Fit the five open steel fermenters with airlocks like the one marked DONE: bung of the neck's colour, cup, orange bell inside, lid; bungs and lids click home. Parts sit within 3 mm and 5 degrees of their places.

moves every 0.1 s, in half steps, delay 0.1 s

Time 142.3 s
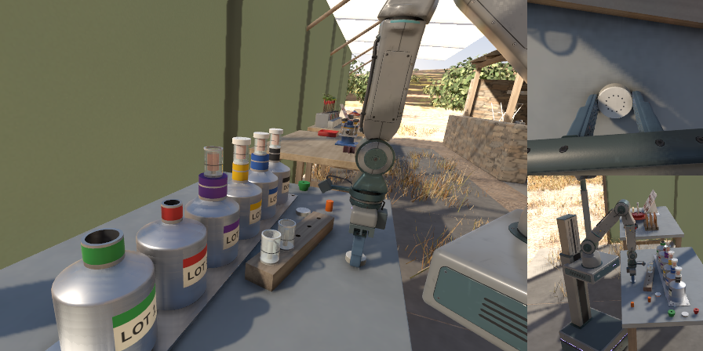C516 R556583388500600500535500594042e566437383

R489444500
R468416498
R449408498
R431406497
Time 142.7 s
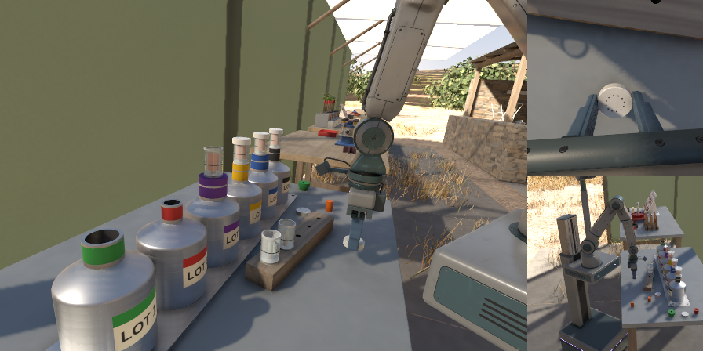C516 R551571388500600500535500594042e574430380

R424410496
R418414496
R413418496
R412420496
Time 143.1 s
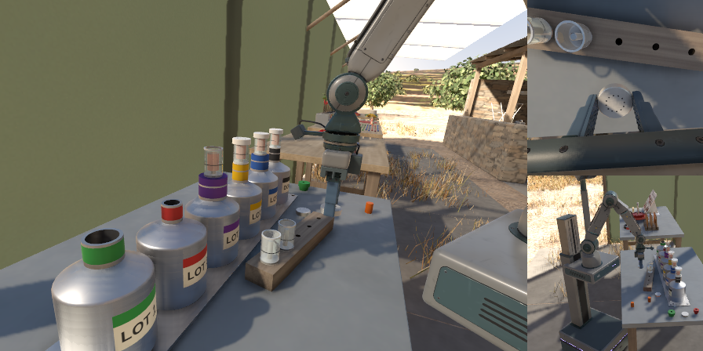C516 R536553388500600500535500594042e583422373

R412422496
R410424495
R407428496
R405430495
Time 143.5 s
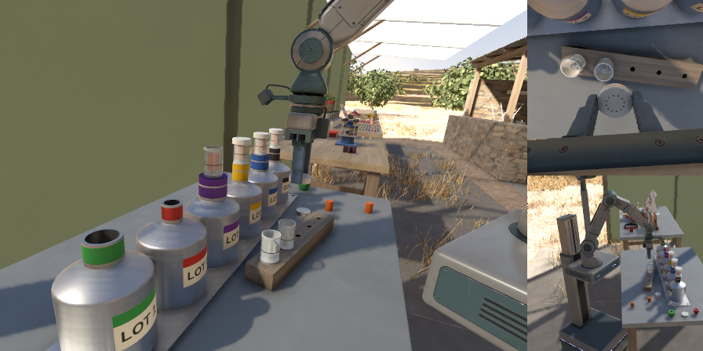C516 R518537387500600500535500594042e583422370

R405432495
R403434495
R401438496
R398446497
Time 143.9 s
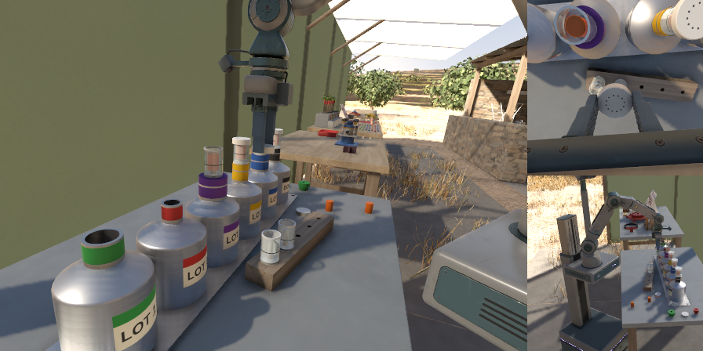C516 R498523386500600500535500594042e576425370

R401454496
R417480498
R439502498
R468512500
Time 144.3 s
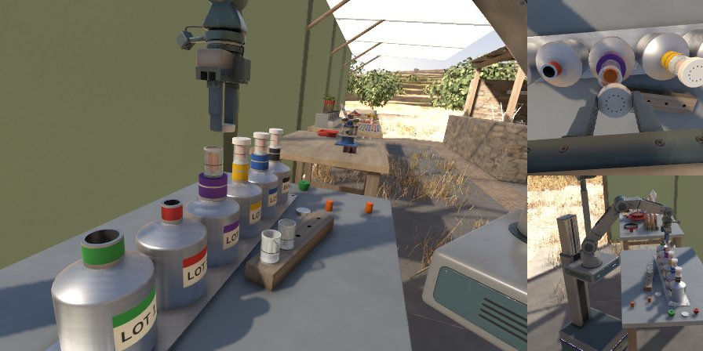C516 R480516385501600500535500594042e564433371

R487506499
hold
hold
hold
R502510501
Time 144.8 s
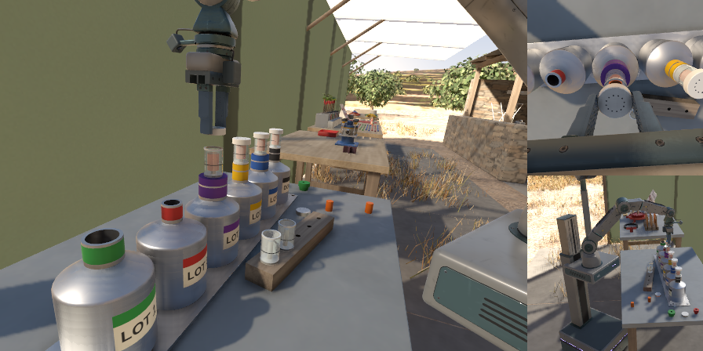C516 R477518385500600500534500594042e561437371

R499522502
R499530502
R499530502
R502526501
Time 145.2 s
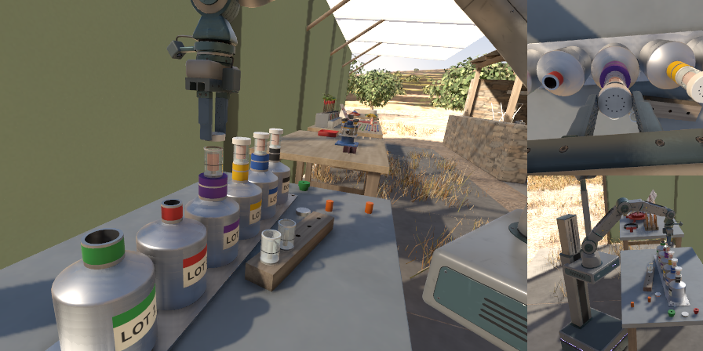C516 R477521385500600500535500594042e560437372

R500522500
R500518500
R500514500
R500514500
